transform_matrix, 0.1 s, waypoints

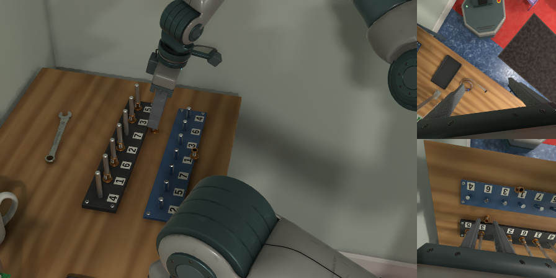R 340 -695 45, 15 -16 -98, 71 71 0, 36. L 666 -67 268, 0 0 -100, 0 100 0, 128. Camera 827 114 842, -46 -58 -67, -81 58 6
right matrix: -0.691 0.706 0.152 0.340 0.689 0.708 -0.155 -0.695 -0.217 -0.003 -0.976 0.045; gripper: 0.036
left matrix: -1.000 0.000 -0.002 0.666 0.000 1.000 0.002 -0.067 0.002 0.002 -1.000 0.268; gripper: 0.128

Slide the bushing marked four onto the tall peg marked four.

right matrix: -0.698 0.700 0.151 0.340 0.683 0.714 -0.156 -0.694 -0.217 -0.006 -0.976 0.024; gripper: 0.035
left matrix: -1.000 0.000 -0.001 0.667 0.000 1.000 0.001 -0.068 0.001 0.001 -1.000 0.268
